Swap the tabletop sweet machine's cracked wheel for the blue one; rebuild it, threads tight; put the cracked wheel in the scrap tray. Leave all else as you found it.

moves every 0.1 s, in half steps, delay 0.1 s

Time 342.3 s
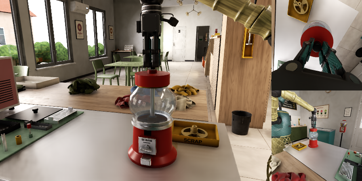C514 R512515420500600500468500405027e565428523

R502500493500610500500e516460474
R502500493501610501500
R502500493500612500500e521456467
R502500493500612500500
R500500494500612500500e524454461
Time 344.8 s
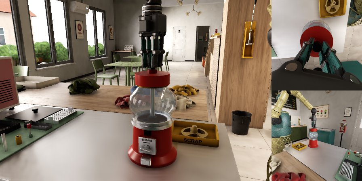C514 R512515419500600499570500429027e606384437

R503500497500502500500
hold
R502500496500498500514
R502500496500498500500
hold
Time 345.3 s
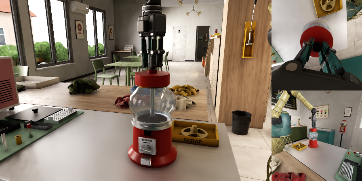C514 R512515419500600500563500423028e607385434

hold
R501500501500488500500
R501500501500448500500
R500500500500410500500e474492580
R499500501500392500500
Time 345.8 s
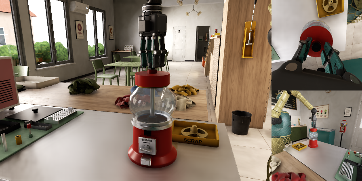C514 R513515418500600500576500435041e606384438

R499500501500388500500
R501500499499388499500e465504599
R503500497499388499500
R500500500500390500500e462516597
R499500501500390500500
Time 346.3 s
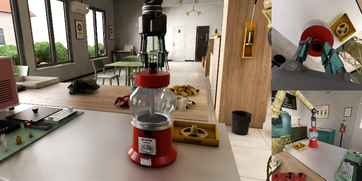C514 R512515418500600500595500531041e597385463

R500500500499390499500
R501498499499390499500e461532589
R501500499499390499500
R500500500499390499500e461542581
R500500500500390500500
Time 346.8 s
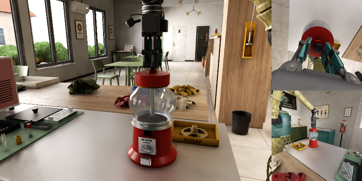C514 R512515419500600500521500598041e586392487

R500500500499390501500e464548573
R501500499499390499500
R500500500499390499500
R499502499500390500500e469552554
R503502497500388500500
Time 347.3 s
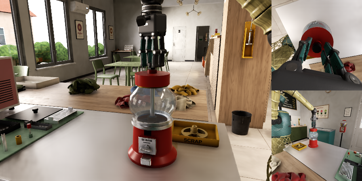C514 R512515419500600500426500568041e577405505

R501500499499388499500
R500498500499390499500e473552542
R500500500500390500500
R500502500500390500500e476548533
R501500499499390499500
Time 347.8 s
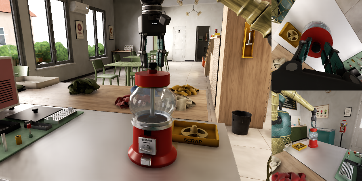C514 R512515419500600500405500470041e569418517

R501500499499390499500
R500500500500390500500e482544525
R500500497499392501500
R500500500499394499500
R501500499500396500500e485536517
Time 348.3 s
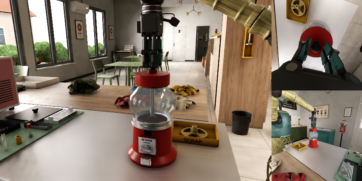C514 R512515419500600500477500403041e564430524

R501500499500394500500
R500500500499394499500
R499500499499394499500e487534510
R501500499500396500500
R501500499500426500500
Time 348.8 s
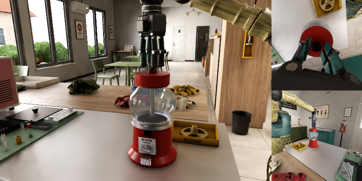C514 R512515419500600500568500427041e561439527

R501498499500470500500e496512504
R500500500500494500500
hold
R500500500500500500475
hold
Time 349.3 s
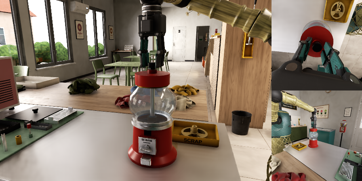C514 R512515419500600500589500454041e560442528

hold
hold
R500498497500502500500
R500498497500532500500
R500498497500574500500e507478493
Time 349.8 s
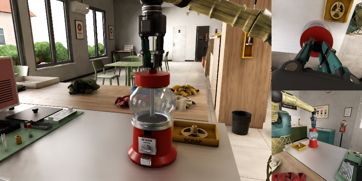C514 R512515419500600500588500453026e560442528

R500498497500600500500
R500498497501606501500e512470489
R500498497501608501500
R502498496501608501500e513466485
R502498496501606501500
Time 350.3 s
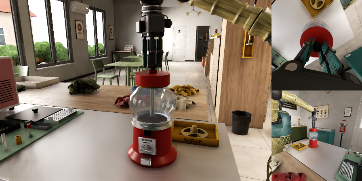C514 R512515419500600500523500403026e562435526

R502500496500606500500
R502500496501608499500e515460478
R502500493503610500500
R502500493501610501500e516458474
R500500494500612500500
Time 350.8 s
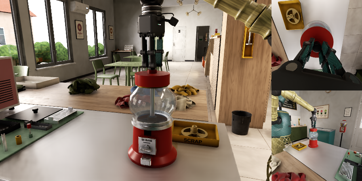C514 R512515419500600500430500428026e567424521

R500500494500612500500e519456471
R500500494500612500500
R500500494500612500500e524452461
R500500494501612501500
R500500494501612501500e528450451
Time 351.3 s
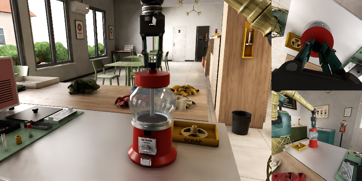C514 R512515419500600500403500524026e572412513

R500500494501612501500
R499500496501612501500
R499500496501612501500e534450434
R497500494501612501500
R499500496501612501500e536454425
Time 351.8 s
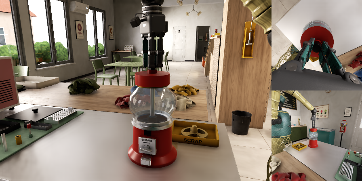C514 R513515419500600500472501596026e581399499

R499500496503612500500
R497500494503614500500e538460412
R497500494503612500500
R499500496503612500500
R499500496503612500500e540474402
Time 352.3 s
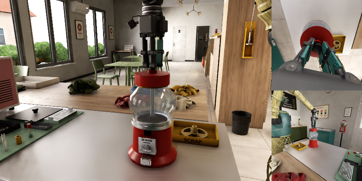C514 R512515419500600499569500573026e591388478

R499500496503612500500
R499500496503612500500e535488401
R499500496503614500500
R499500496503612500500
R499500496503612500500e533504400
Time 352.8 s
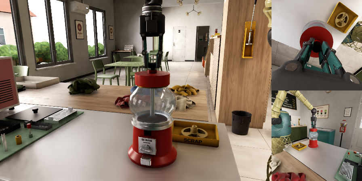C514 R512516419500600500597500477026e601384453

R499500496500596500500
R499500496500552500500
hold
hold
R500500500
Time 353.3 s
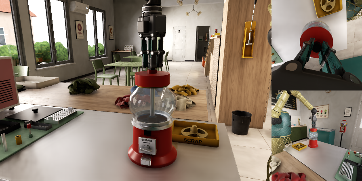C514 R512516419501600500564500423026e606385437

hold
hold
hold
R500500497500500500515
hold
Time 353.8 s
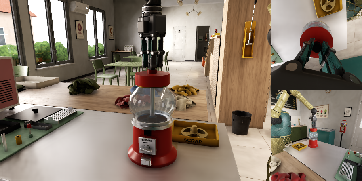C514 R512516419501600500564500423026e606385437

R500500494
hold
R500500500501492501500
R501500501500454500500
R501500501500412500500e475492579
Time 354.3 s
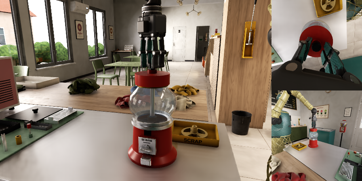C514 R512516418500600500565500424041e606385437

R500500503499392501500
R499500501499388499500
R500498497499390499500e463506598
R502498496500390500500
R501498501500390500500e463518595
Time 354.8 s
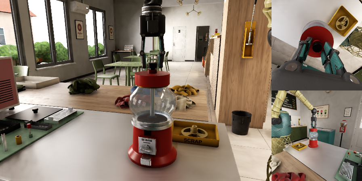C514 R512516418500600500600500509041e598384460

R501500501499390499500
R500500500499390499500
R499500499499390499500e461534587
R500500497499390499500
R500500500499390501500e461542581
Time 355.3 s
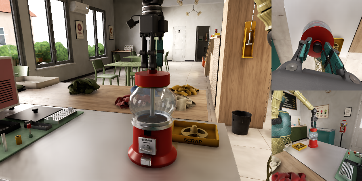C514 R512515419500600500543500590041e588391484

R501500501499390501500
R501500499499390499500
R500500497500390500500e464552561
R500500497500390500500
R500500500500390500500e469554554
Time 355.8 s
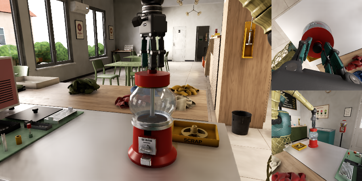C514 R512515418500600500443500582041e578403503

R500500500499388499500
R500500500499388499500
R501500499500390500500e475548537
R501500499500390500500
R501500499500390500500
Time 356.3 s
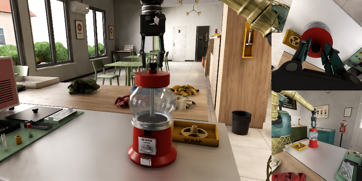C514 R512515419500600500400500493041e570417516

R500500500499390499500e479546528
R501500499499390499500
R500500500500390500500e481544524
R501500499500392500500
R501500499500394500500e485540519
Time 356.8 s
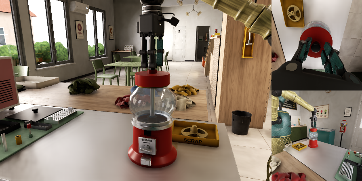C514 R512515419500600500456500410041e565428523

R500500500500396500500
R500500500499396499500
R500500500499394499500e487534515
R501500499500394500500
R501500499500394500500e488532511
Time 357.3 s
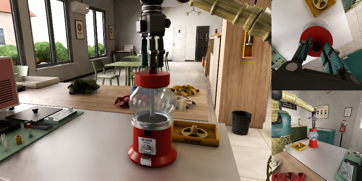C514 R512515419500600500550500414041e561438527

R500500497500422500500
R500500500500466500500
R500498500500492500500
hold
R501500499500500500475
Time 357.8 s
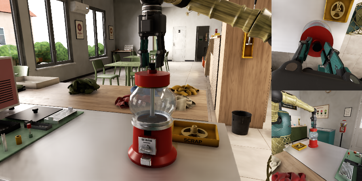C514 R512515419500600500588500453041e559442528

hold
hold
hold
hold
R501500499500528500500
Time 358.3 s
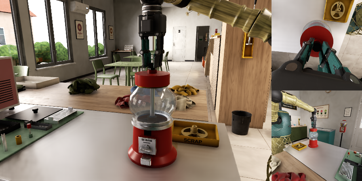C514 R512515419500600500589500453027e559442528

R501500499500570500500e506484495
R501500499500598500500
R501500499500606500500e510472490
R503500497500606500500
R503500497500606500500e512468486
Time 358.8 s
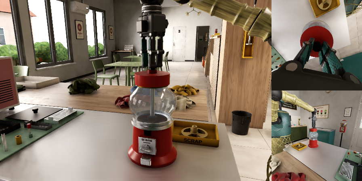C514 R512515419500600500544500410027e561437527

R504500496500606500500
R504500496500608500500e513466482
R503500494500608500500
R503500494500608500500e515462478
R504502493501610499500
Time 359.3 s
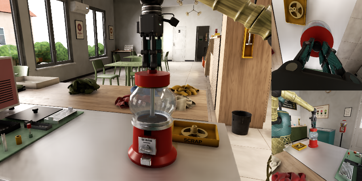C514 R512515420500600500448500415027e565428523

R503502492500612500500e518458472
R502502493500612500500e518458469
R502502493500612500500
R502502493500612500500e522452462
R500502494500612500500
